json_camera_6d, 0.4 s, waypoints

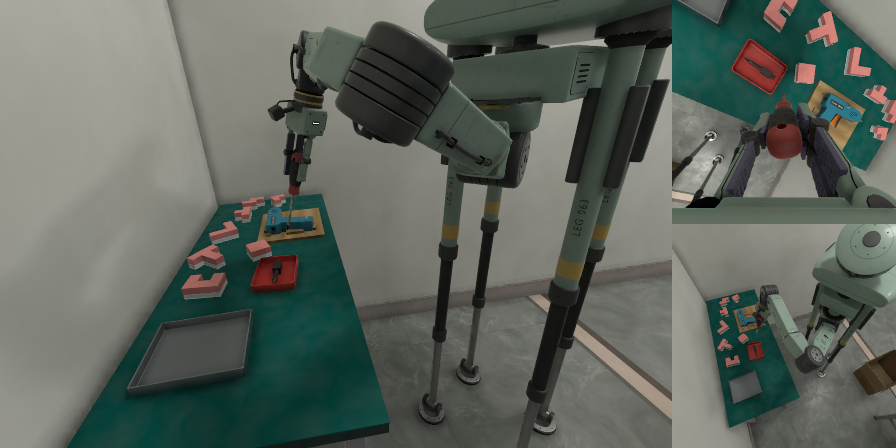R -91 -126 718, -21 86 46, -58 -49 65, 32. Base. Camera 414, -7 -91 -41
{"arm": {"position": [-0.091, -0.126, 0.718], "rotation": [-0.790, 0.134, -0.598, -0.577, -0.490, 0.653], "gripper": 0.032}, "base": [0.000, 0.000, 0.000]}

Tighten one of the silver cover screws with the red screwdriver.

{"arm": {"position": [-0.102, -0.184, 0.835], "rotation": [-0.605, 0.353, -0.714, -0.796, -0.272, 0.540], "gripper": 0.023}, "base": [0.000, 0.000, 0.000]}
